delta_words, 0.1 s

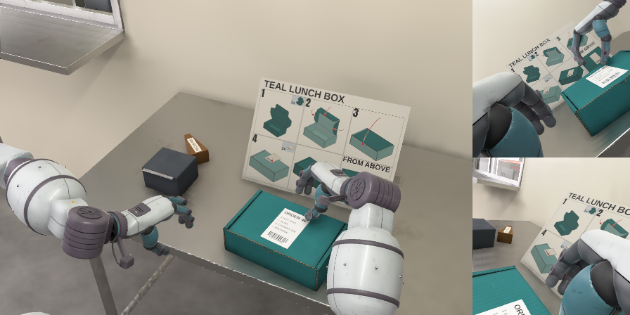R 131 907 1003, -38 89 25, -11 -31 94, 52, tips 19 20 153, 30 93 154, 6 93 155. L -186 902 895, 28 91 32, -60 42 -68, 59, tips 21 -18 153, 30 -98 155, 6 -98 155. Base. Camera 1023, -3 61 79, 100 5 0

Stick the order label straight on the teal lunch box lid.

R right 12 up 31 near 22 tipaway 0 open 1t501501500i499500500 L right 0 open 1t500500500i500500500m500500500 B500500500
